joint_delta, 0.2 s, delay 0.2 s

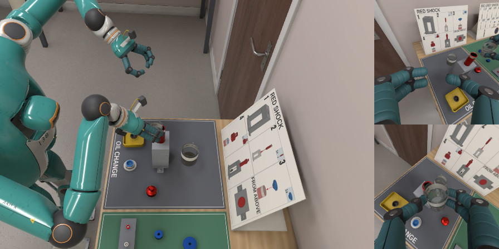R joints 67 35 -34 118 -131 98 -63, 500 -38 231, 58 29 -76, 63 -75 19, 33, tips 0 -25 145, 12 26 147, -12 25 146. L joints 68 92 -48 137 -118 50 -36, 466 199 275, 74 -36 -57, -43 -90 0, 30, tips 0 24 129, 12 -23 130, -12 -23 131. Torso joints 486. Base. Camera 543 -592 972, 7 62 -78, 100 -2 7

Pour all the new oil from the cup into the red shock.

R553505473427581522394485t500510498i500491498m500492498 L500500500500500500500501t500500500i500500500m500500500 B500500500
